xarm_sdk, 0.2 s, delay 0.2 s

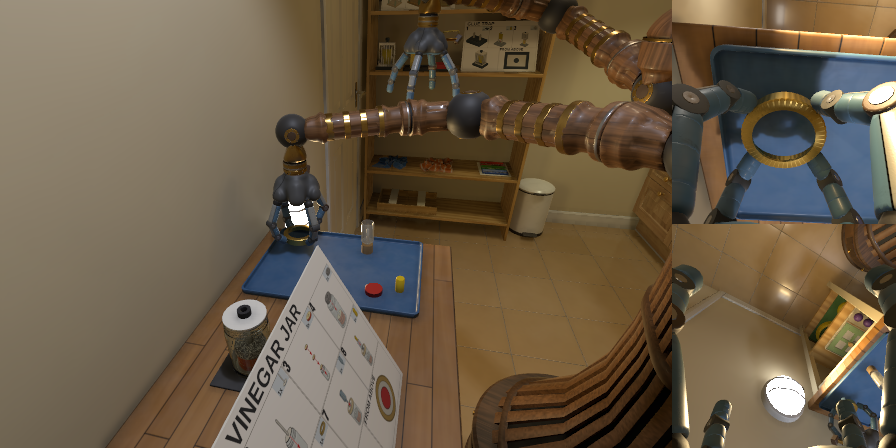R 687 -321 359, 0 0 -100, 0 100 0, 195, tips 0 -110 179, 109 0 179, 0 109 179, -109 0 179. L 837 193 54, 1 0 -100, -42 -91 0, 80, tips 0 50 178, 50 0 178, 0 -50 178, -50 0 178. Base. Camera 299 912 586, 44 -75 -50, -87 -50 -2
right.set_servo_cartesian([687.5, -320.9, 359.3, 179.9, -0.2, 180.0])
right.set_gripper_position(850)
right.move_thumb(0.0, -109.6, 178.9)
right.move_index(109.4, 0.0, 179.0)
right.move_middle(0.0, 109.4, 179.0)
right.move_ring(-109.4, 0.0, 179.0)
left.set_servo_cartesian([837.3, 193.0, 53.8, -179.7, -0.3, -24.7])
left.set_gripper_position(350)
left.move_thumb(0.0, 49.6, 178.2)
left.move_index(49.8, 0.2, 178.2)
left.move_middle(0.1, -50.4, 178.3)
left.move_ring(-50.3, 0.0, 178.0)
base.move(0.0, 0.0, 0.0)

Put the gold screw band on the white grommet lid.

right.set_servo_cartesian([687.9, -320.2, 359.3, 179.9, -0.1, 180.0])
left.set_servo_cartesian([809.7, 226.5, 79.2, -179.8, 0.0, -8.1])
left.set_gripper_position(285)
left.move_thumb(0.0, 33.7, 173.4)
left.move_index(26.9, 0.2, 170.5)
left.move_middle(0.1, -26.8, 170.4)
left.move_ring(-27.7, -0.1, 170.9)
base.move(0.0, -0.1, 0.0)
